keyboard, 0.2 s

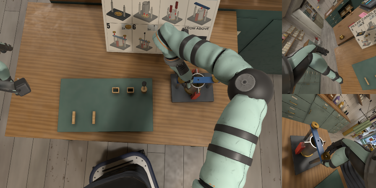R 146 829 244, 0 100 0, 59 0 -81, 24, tips 12 21 104, 20 57 105, 5 58 105. L -271 479 163, 0 100 0, 33 0 -95, 81, tips 13 10 103, 18 -89 104, 3 -90 105. Base. Camera 1829, 0 98 22, 100 0 0

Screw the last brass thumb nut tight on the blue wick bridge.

R> d1 r1 e24 x15 thumb 1 -2 0
